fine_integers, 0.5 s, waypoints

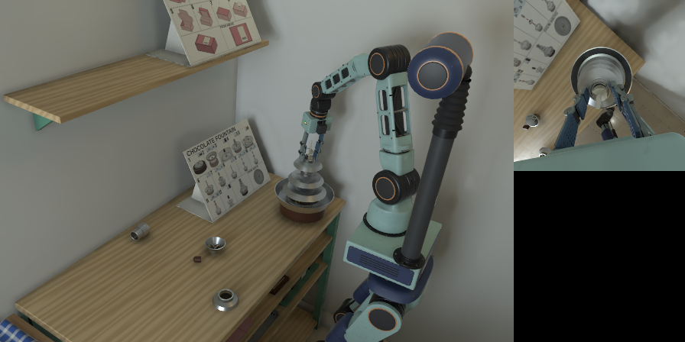R 421 -229 1046, 12 -8 -99, -58 -81 0, 48. Base. Camera -223 1291 1897, 43 -75 -50, -85 -53 6
42064,-22873,104632,29408,-9484,2128,4849,0,0,0

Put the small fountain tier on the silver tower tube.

42065,-22879,103493,29406,-9485,2133,3673,-10,-10,-5
